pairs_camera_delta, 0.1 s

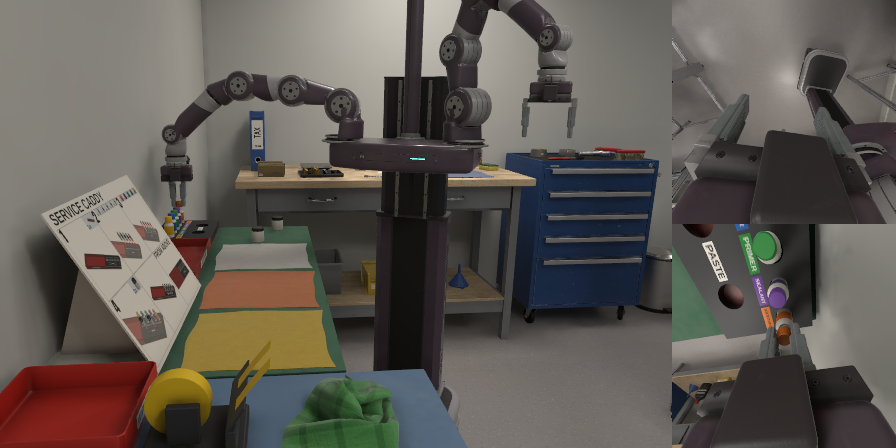R -520 -71 1791, 0 97 23, -99 2 -12, 20. L 525 -228 1349, 0 97 22, -93 -8 35, 94. Base. Camera 431, 1 -97 -22

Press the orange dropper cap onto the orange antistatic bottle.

R: position x=+0 y=+5 z=+1 grip=-20 | L: position x=+0 y=+0 z=+0 | base forward=+0 left=+0 turn_left=+0.0
